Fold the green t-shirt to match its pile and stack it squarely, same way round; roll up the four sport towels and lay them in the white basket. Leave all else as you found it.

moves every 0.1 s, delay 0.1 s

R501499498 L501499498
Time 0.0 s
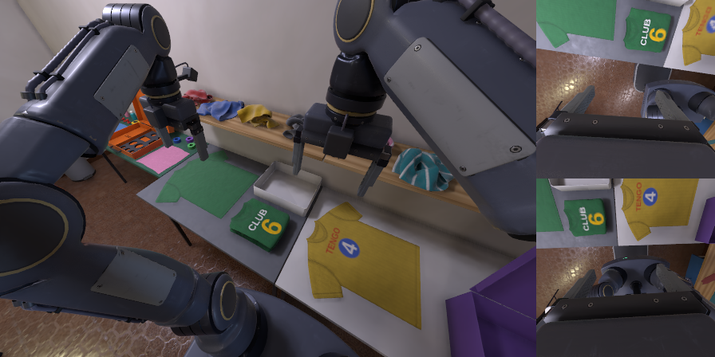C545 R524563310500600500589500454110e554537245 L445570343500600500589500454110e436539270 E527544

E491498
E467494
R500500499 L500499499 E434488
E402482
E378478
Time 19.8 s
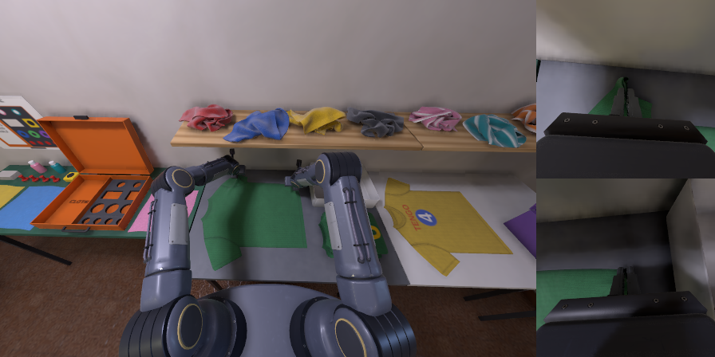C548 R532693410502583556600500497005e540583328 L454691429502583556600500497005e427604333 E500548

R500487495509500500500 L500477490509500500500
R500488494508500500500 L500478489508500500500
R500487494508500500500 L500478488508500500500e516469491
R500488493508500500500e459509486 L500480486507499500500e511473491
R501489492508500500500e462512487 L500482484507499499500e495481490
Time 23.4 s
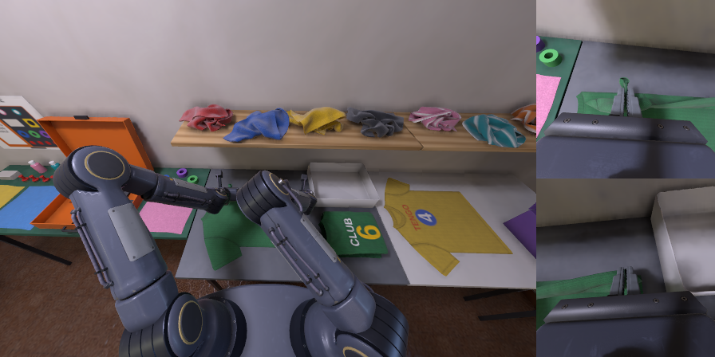C548 R532680386502566575600500498005e493582306 L452668381502567574600500497005e411567310 E500548

R501501488504500500500 L500507480504500500500
R502502489504500500500e486515494 L500508481504500500500
R502503491504501500500e487516495 L501509482504500500500
R502502491503501500500e490513496 L501509483504500500500
R501502493502500500500 L501508487e487519505
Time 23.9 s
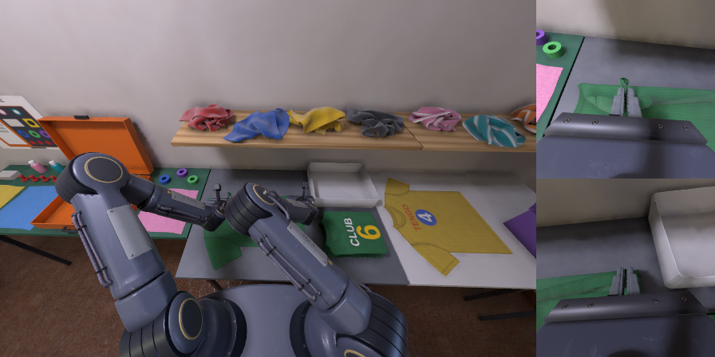C548 R532681381502560580600500497005e485590303 L452673370503560580600500497005e405575313 E500548

R502503495 L502510489e476531502
R501503495501500500500 L505512489500502501500e451562494
R501503495502500500500 L501507492501501500500e436591479
R500504495502500500500 L495500497502498500500e445594470
R501505494502500500500 Le471559479
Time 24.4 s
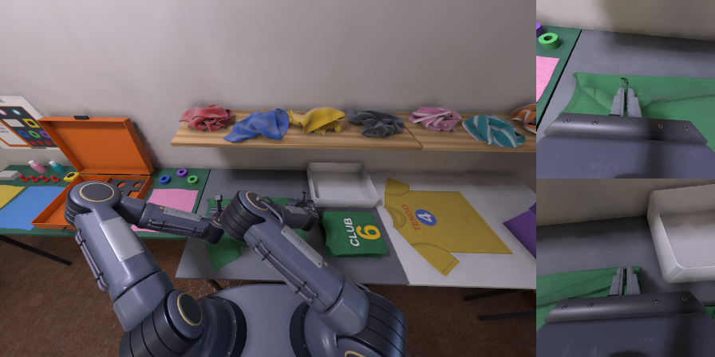C548 R533683378502558581600500497005e483593302 L453678365503560580600500496005e386600310 E500548

L500498500
hold
hold
hold
hold
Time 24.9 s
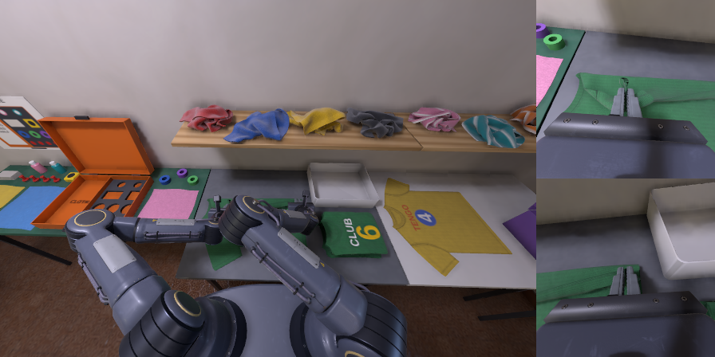C548 R533685377502557582600500497005e482597302 L452678365502559581600500497005e379615305 E500548

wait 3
R501500500 L501500502
R501500502 L501500505
R501500505 L501501506501500500500e500508500
R501499506501500500500 L501500506e499509499
R501499504 L500500503e499505499
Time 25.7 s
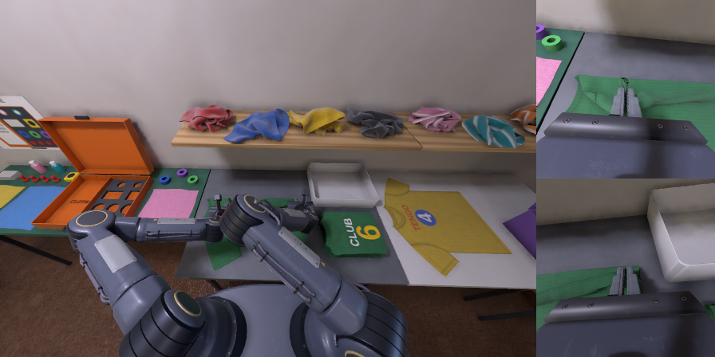C548 R533684379502557582600500497005e483597303 L452678368502558581600500497005e379617305 E500548

L501499501
hold
hold
hold
hold
R501500499
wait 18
R502497500 L501495500
R502495502 L501491502499500500500
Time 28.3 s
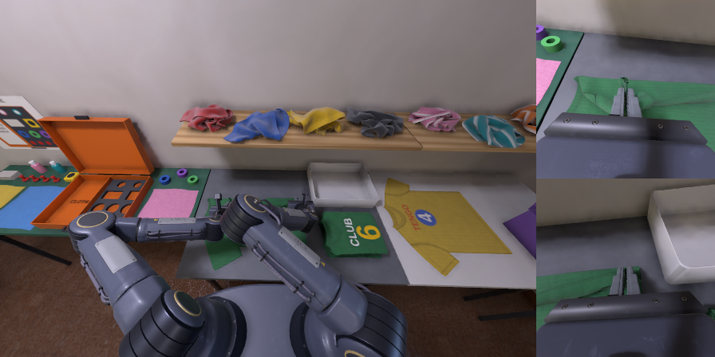C548 R533685380502556583600500497005e483597303 L452678368502558581600500497005e379617305 E500548

R502493504499500501500 L501487505498500500500
R501492506 L501485508498500500500
R501491507499500500500 L501485509498500500500
R501492507498500500500 L501487510498500500500
R501493507 L501488511
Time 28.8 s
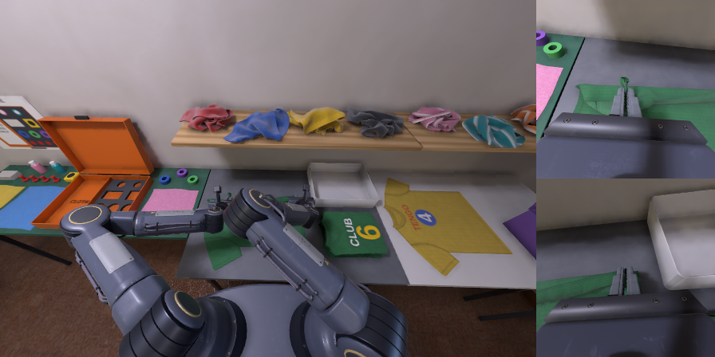C548 R533681382502558582600500497005e486592304 L452672372502560580600500497005e380610305 E500548

R501495507 L500490512499500500500
R501496508 L501491514
R501496509 L501492515
R502497507 L501494512
R501497505e501500501 L501496508
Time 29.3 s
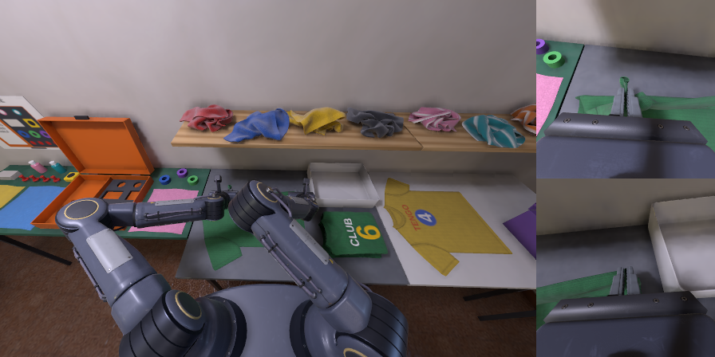C548 R534679388502559581600501497005e490588306 L452667380502562579600500497005e383605307 E500548

L501497504
L501498501
hold
R501500499
hold
hold
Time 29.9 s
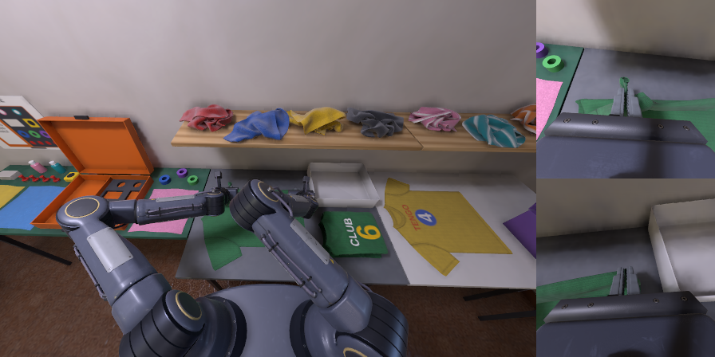C548 R533678389502559581600501497005e489588306 L452666382502562579600500497005e383604307 E500548

hold
R501499501 L501498503
R501498503 L501496507501500500500
R501498505 L502493512
R501498506 L502492516502500501500
R501498506 L501492518
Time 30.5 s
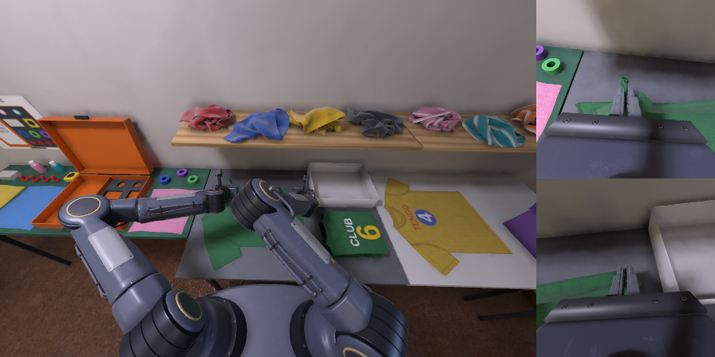C548 R533678390502559581600501497005e490588307 L453665385502561579600499497005e384604308 E500548

R501498506500500499500 L501494518502500500500
R501499507 L501496518
R501499507 L502498518
R501499506 L502498517501500500500
R501499507 L501498517
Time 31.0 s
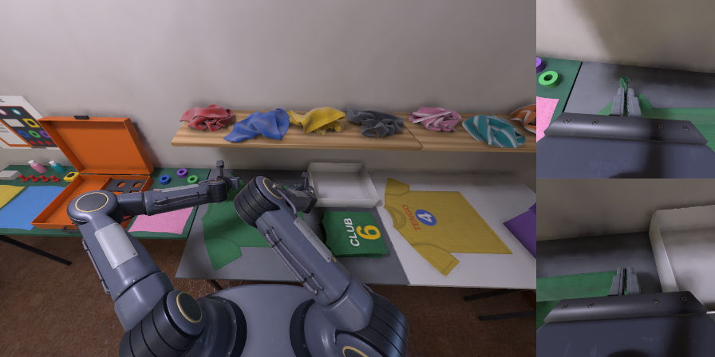C548 R534677394503559581600500497005e492587309 L453662397502559581600500497005e388604312 E500548

R501499507 L501499518
R501499506 L501499518
R501499505 L501499514
R501499503 L501498510
R501499501
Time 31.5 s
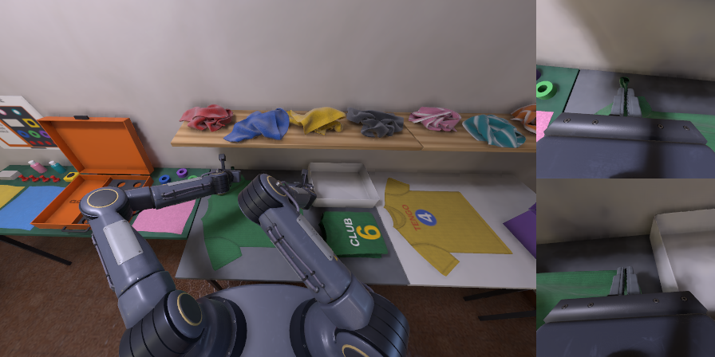C548 R534677398503559581600500497005e494587310 L453662406502559581600500497005e391605315 E500548

L501499500
L501499499
hold
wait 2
R500501499499497498500e499504501 L501500499
R500502499499494496500 L501501499499500500500
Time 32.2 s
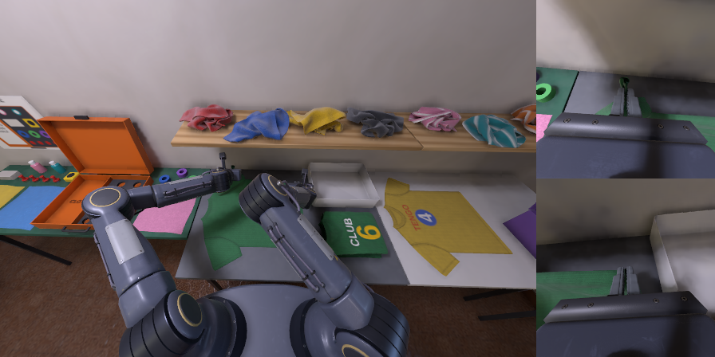C548 R534678398502559581600499499005e494588310 L453662407502559581600500497005e391605316 E500548

R501503498498491493500 L500503498
R501503496497489490500 L500504498499500500500
R501504496497489490500 L501506497
R500504495497489490500 L501505497499500500500
R501503495497488489500 L500505496498500501500
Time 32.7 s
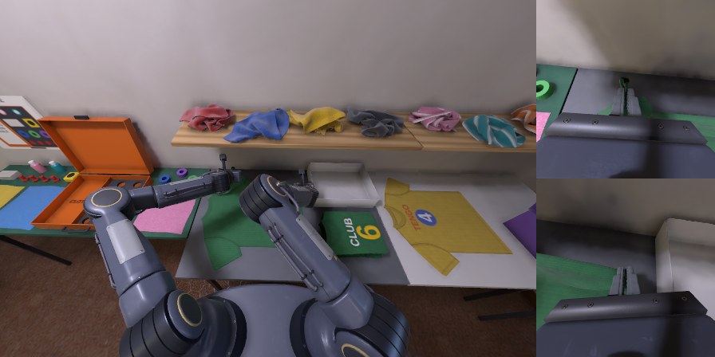C548 R533680397497563577597483518005e494589311 L453665406502560580600500497005e391606316 E500548

R501503495497488489500 L500506496
R501503494497488490500 L501506495499500500500
R501502494498487491500e497507501 L501506494
R501501493499487491500 L500506492499500500500
R500502492499488491500 L500507490
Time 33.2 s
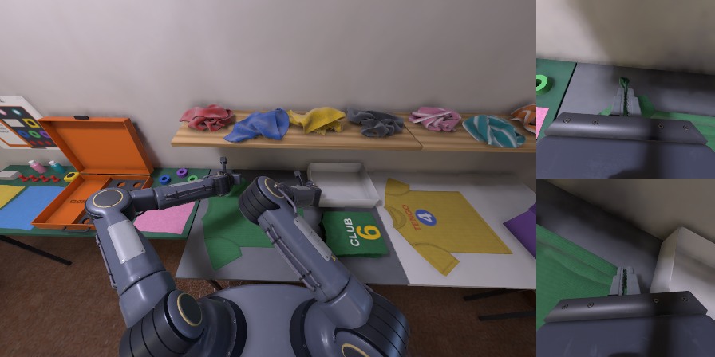C548 R534681395492568573586468539005e493591311 L453669404502562578600500497005e391607316 E500548

R501502492499488491500 L500508488499500500500e495509497
R501501491500487491500 L501508486
R501501490500487491500 L500507485499500500500
R501502490499487491500 L500508484
R501502491499487490500e496509499 L501508485
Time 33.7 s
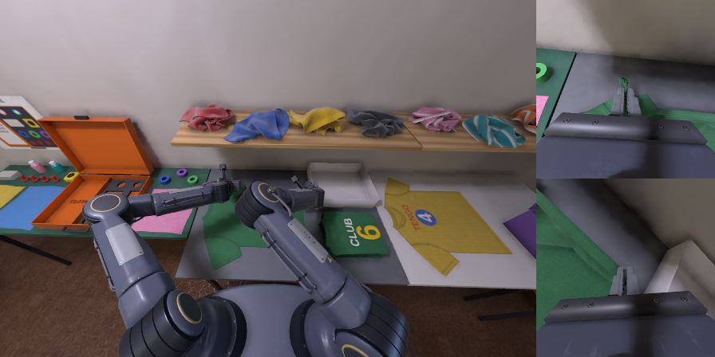C548 R533683390486571569565454560005e490596311 L453674396502564577600500497005e388611314 E500548

R502502491499487491500e495511499 L501508485499500500500
R501502491500487491500 L500508485
R501502492501487492500 L500508485499500501500
R501503492501486492500 L500508486499500501500
R501503492501486492500 L500508486498500500500
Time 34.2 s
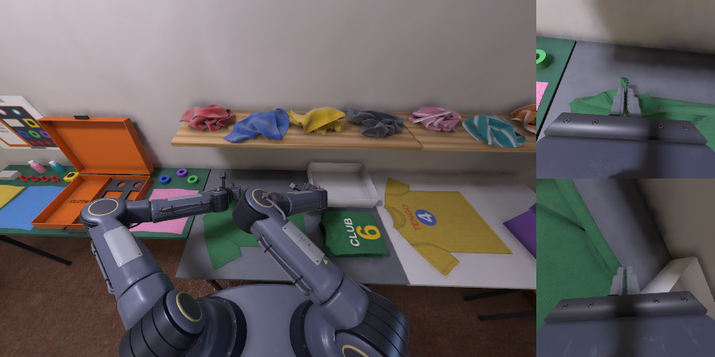C548 R534684386482574565540445573004e488601310 L453679389502565576600500497005e386613312 E500548

R501503491501486492500e496514500 L500508485
R501503491502487492500 L501507485
R501504491502486492500 L500508485499500500500
R501504492501486492500 L500508484
R502503494501489493500 L500506487499500501500
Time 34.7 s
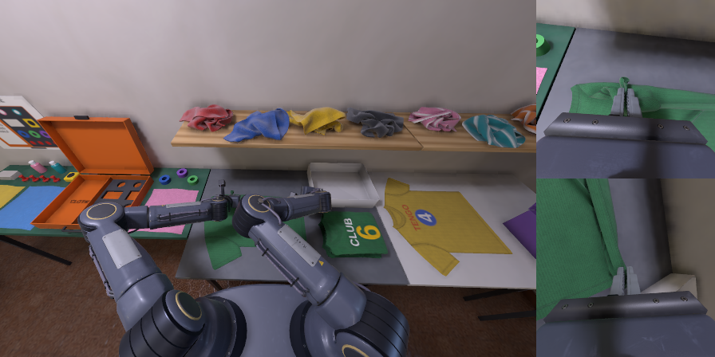C548 R533686382477575562513439579004e487606310 L452683382503566575600500497005e384615310 E500548

R501502495501493496500 L501504491
R501501497500496498500 L500502495
R502500499500499499500
hold
hold
hold
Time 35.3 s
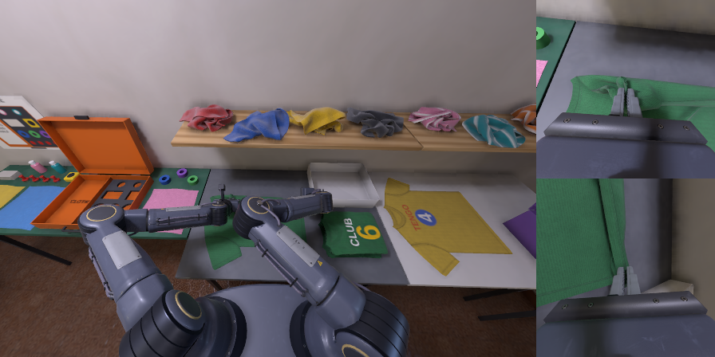C548 R534687380475576560502439579004e486609310 L452685379502567574600500497005e383617309 E500548

R501498500500503502500 L501495502
R500496502500507504500 L501491506
R500494504500511507500e499493498 L501486510501500500500
R500493506500514508500 L501483513
R501493507499515509500 L502483515501500500500
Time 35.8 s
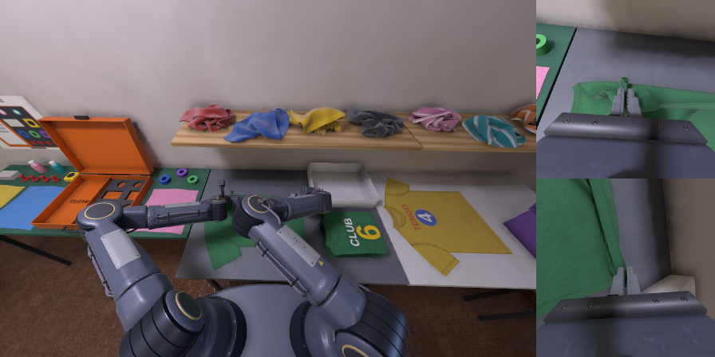C548 R533685382478574563520440577004e486606310 L452680383502567575600500497005e384613310 E500548

R500493507499515509500 L502484515
R501494507500515509500 L501486515501500500500
R500495507500515509500e502491499 L501488515
R501496507499515509500e501493499 L501491516502500500500
R501497508500515509500e503491500 L501493516
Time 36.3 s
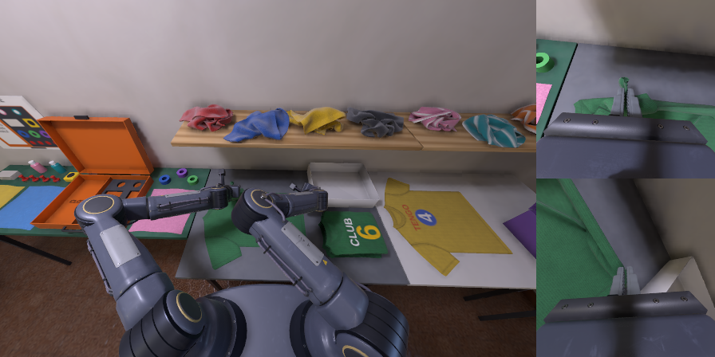C548 R533683386483572568548446569004e488600309 L453673391502565576600500497005e386609312 E500548

R501497508500515510500e507490503 L502495516
R501498507500514510500e505491502 L502497516
R501498508500514510500e506492503 L501498517
R501499508500514511500 L501498517
R501499508500514511500 L501498517
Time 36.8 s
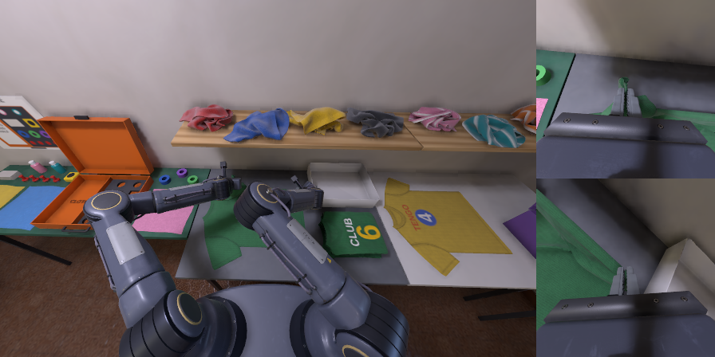C548 R533682392490569572576459550004e491594310 L453672401502565576600500497005e390609315 E500548

R501499508500514511500 L501498518
R501499509500514511500 L501498518
R501499510500514511500 L501498518
R501498510500514511500e507495504 L501499518
R502499510500514510500e507496504 L501500518
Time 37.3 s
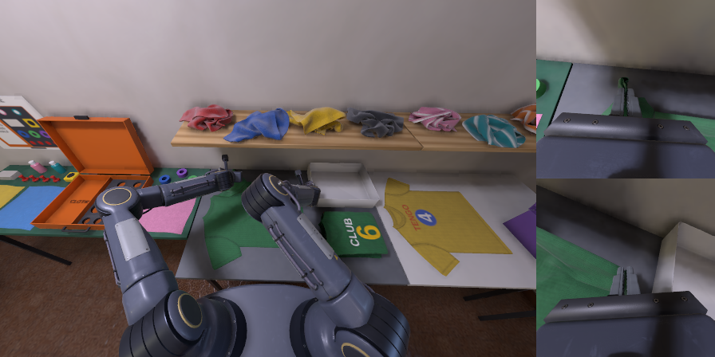C548 R534682397495567574593477527004e496589312 L453672412502565576600500497005e395609319 E500548

R501501511498513509500 L501502518498500500500
R501503512496512508500 L500505519495500500500
R501505513495511508500 L501512519493500500500
R501508513493511508500 L500520519492500500500e520513514
R501510513493511507500 L500524519491500501500e521518513
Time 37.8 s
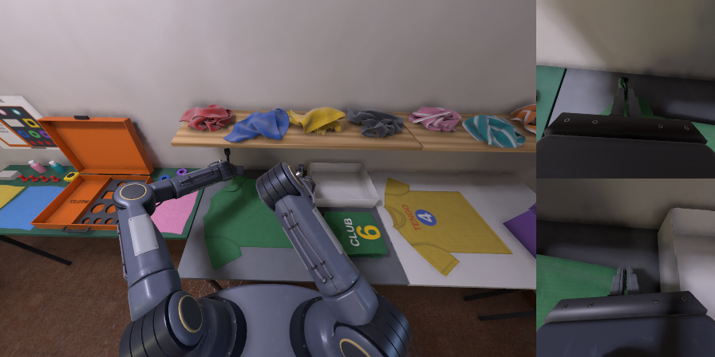C548 R534685404500573568600494506004e508583318 L453678423502572569600500497005e403612325 E500548

R501512512493509506500e522496509 L500524516491500501500e522520513
R500514508491506504500e571492522 L501521512491500500500
R500512506491502501500e599492524 L500517509491499500500
R503502509492500500500e599502519 L501514507491500501500
R502502507492500500500 L501514505492500501500
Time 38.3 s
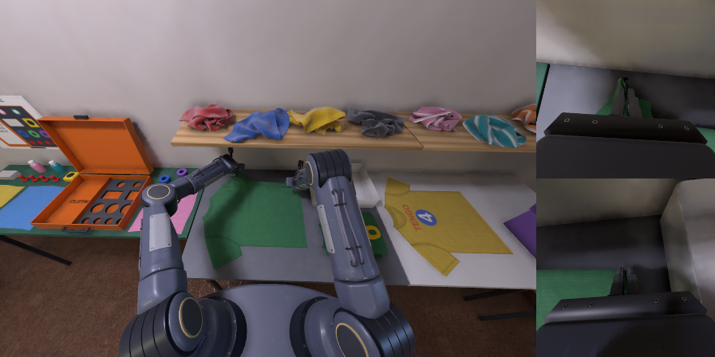C548 R534691409503582557600499497004e542581327 L453689430502583556600500497005e414620331 E500548

R500506503492500501535 L500513504493500500534
R498505500 L499508502
R500502499498499501500 L499503500499500500500
hold
hold
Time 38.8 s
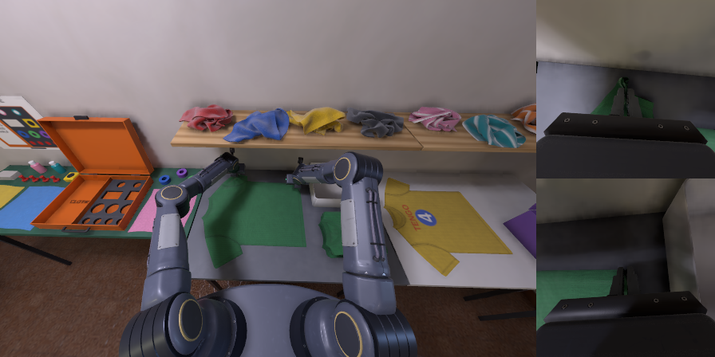C548 R534693411501587550600500497012e554586329 L453693431502587550600500497009e420624332 E500548

hold
hold
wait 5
R499499499
hold
hold
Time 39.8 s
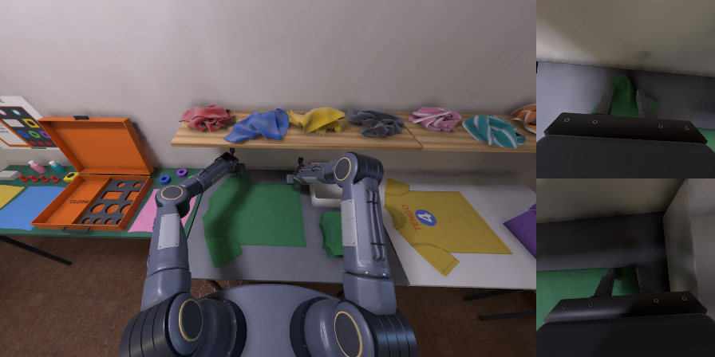C548 R534693411501587550600500497039e554586329 L453693431502587550600500497039e420624332 E500548

hold
R499489493501501500500 L499488495
R497480487502500500497 L499478489501501500497
R497475479502498499500 L497474481502502501500
R499479472501496497500 L497478473501505503500
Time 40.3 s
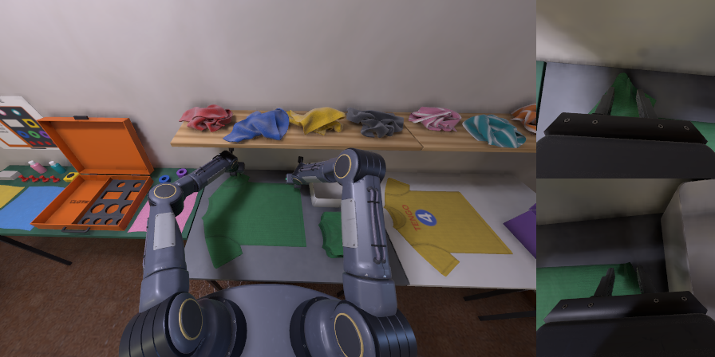C548 R533688407501586552600500498039e552581327 L453687428502586551600500496039e416620331 E500548

R500485466499493495500e497474484 L498482464499508504500e473480486
R501491462497490494500e503479485 L499488456497510505500e473482484
R502494460496489494500e502481486 L500492451496511506500e475481483
R501495460496488494500e499481486 L501493448496512507500e477480482
R501497461496488494500e498483487 L501494447496512507500e479480482
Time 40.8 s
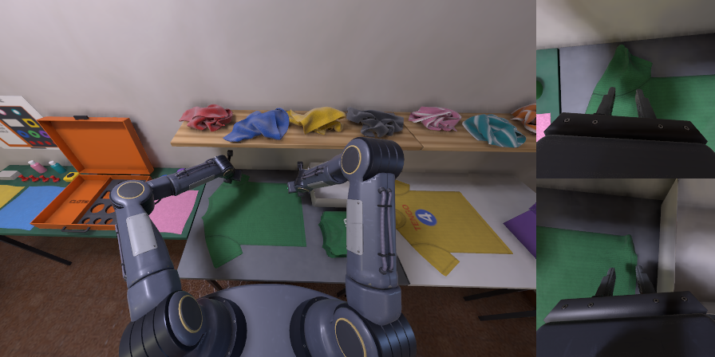C548 R533681386501588548598490517036e549564316 L452680404502588548597510477036e399605321 E500548

R501498462496488494500e498486488 L500496447496512506500e482481482
R502499468496489494500e502490490 L500498452496512506500e486484484
R501499472495488494500e507493493 L500499456496513506500e489486486
R501500477495487495500e516497496 L501499463495513505500e491489488
R501501480495486496500 L501500465494514504500e492491489
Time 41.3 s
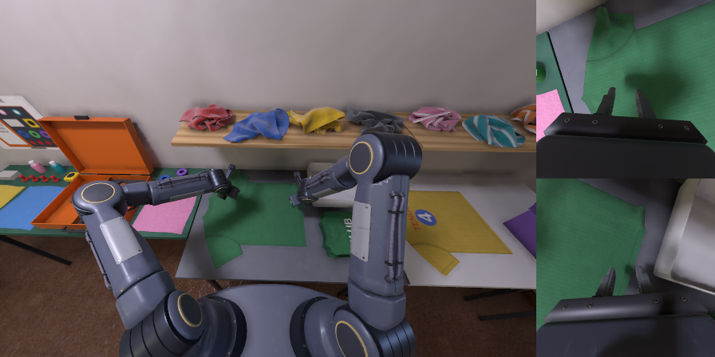C548 R533680371501591542591482537036e549559312 L451679381502591542588518457036e392598314 E500548

R501501481495485497500 L502500466494515504500e492492489
R501500482494485497500 L501499467495516503500e493492489
R501500482494485497500 L501500467495516503500e492493489
R501501482495484497500 L500500468494515504500e492494490
R501501483495484497500 L500501469494515504500
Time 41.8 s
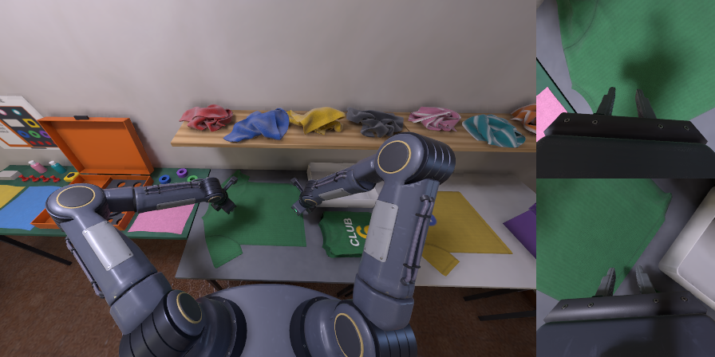C548 R534680362496595532576482563036e562559310 L452679363506595531571518432036e387592308 E500548

R501501484494485497500 L500501469495515503500
R501501485494485497500 L500501470495516503500
R501501485495484496500 L500501471494516504500
R501501486495484496500 L500501472494515504500
R501501487495485497500 L500502474495515503500e497500496
